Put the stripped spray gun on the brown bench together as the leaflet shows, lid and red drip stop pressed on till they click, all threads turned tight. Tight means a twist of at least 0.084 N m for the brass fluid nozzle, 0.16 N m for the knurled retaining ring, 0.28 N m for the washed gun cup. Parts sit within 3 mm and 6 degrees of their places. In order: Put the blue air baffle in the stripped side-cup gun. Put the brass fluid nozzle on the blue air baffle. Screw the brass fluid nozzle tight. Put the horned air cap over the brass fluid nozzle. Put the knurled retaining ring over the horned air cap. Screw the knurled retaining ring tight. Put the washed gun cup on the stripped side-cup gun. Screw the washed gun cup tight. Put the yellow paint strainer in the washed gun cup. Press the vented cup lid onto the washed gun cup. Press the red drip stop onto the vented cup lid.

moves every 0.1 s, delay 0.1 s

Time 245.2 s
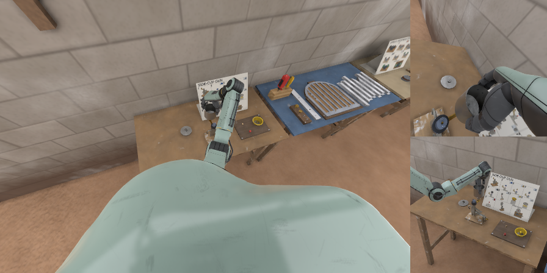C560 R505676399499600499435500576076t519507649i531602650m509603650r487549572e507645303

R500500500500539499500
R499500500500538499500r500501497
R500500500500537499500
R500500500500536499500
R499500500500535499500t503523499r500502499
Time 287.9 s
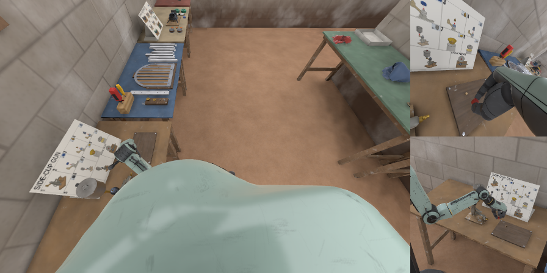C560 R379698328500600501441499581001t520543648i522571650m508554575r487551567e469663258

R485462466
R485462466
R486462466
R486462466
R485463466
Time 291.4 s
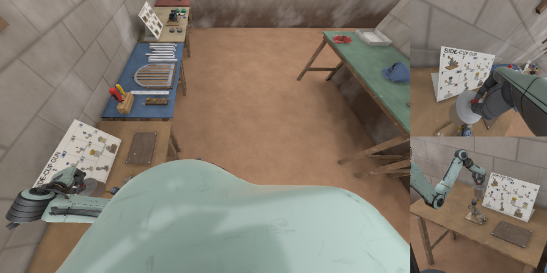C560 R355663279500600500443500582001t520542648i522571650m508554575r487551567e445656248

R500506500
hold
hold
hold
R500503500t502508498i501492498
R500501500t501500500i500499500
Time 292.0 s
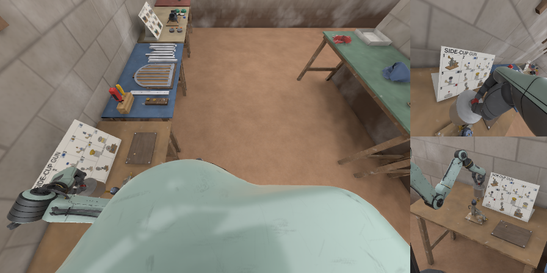C560 R354663278499600500443500582001t520542648i522571650m508554575r487551567e445656248

Rt500499500i500501500
R500501501
Rt500500499i500501500
Rt500499500i500501500
Rt500495500i499505500m500500501r500500501
R500500500t500493500i499506500m500500502r500498506
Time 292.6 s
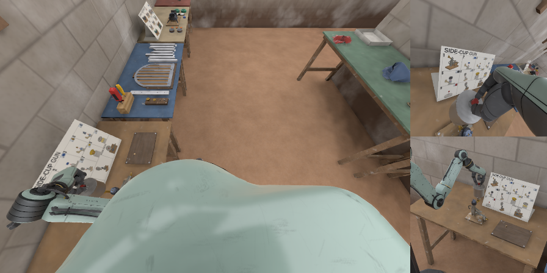C560 R355664279500600500443500582007t520538648i521574650m508554576r487551567e445656248

Rt500494500m500498508r500497508
Rt500497500m500496508r500497508
R500498500m500499508r500499506
R500489500t500496501i499504500m500501505r500500504
R502479499500499500500t500493501i499507500m500502504
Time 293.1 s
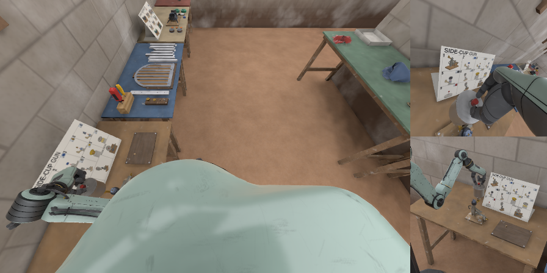C560 R355660278500600500443500582017t519531649i520581650m508552586r487548578e444656248

R509476497500493500500t500490500i499510500m500500503
R517478494500488500500t500492500r500500501
R524482492500486500500i500505500m499500502
R525485491500486499500t500498500
R522490492500488499500
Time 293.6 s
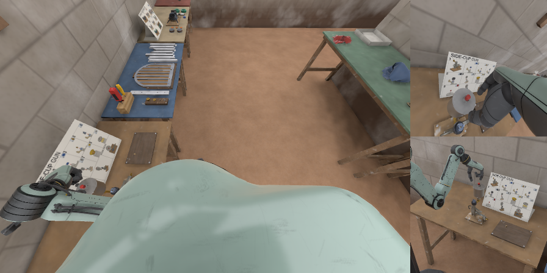C560 R364650275500600501427499569030t519522649i520591650m508552590r487548580e447657249

R516494494500491499500
R508497496499495499500
hold
hold
R500500501500500500500
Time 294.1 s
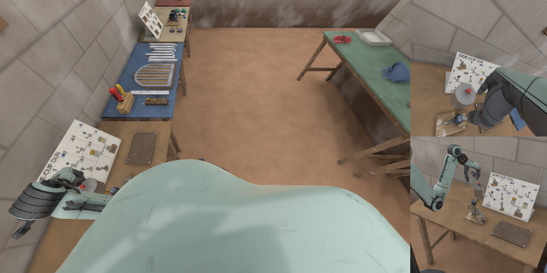C560 R369649273500600500422500562031t519522649i520591650m507553590r487548580e449658250

hold
hold
hold
hold
hold
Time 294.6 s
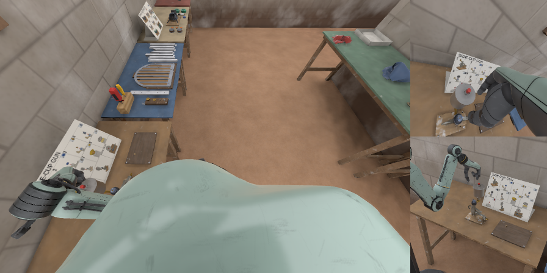C560 R369649273500600500422500562031t519522649i520591650m507553590r487548580e449658250

hold
hold
hold
hold
hold
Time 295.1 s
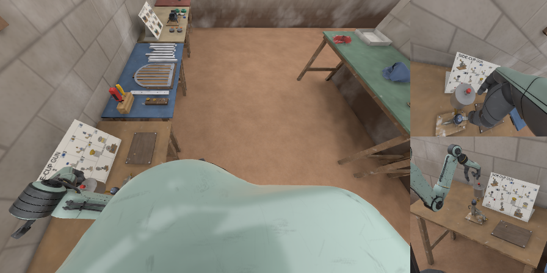C560 R369649273500600500422500562031t519522649i520591650m507553590r487548580e449658250

done
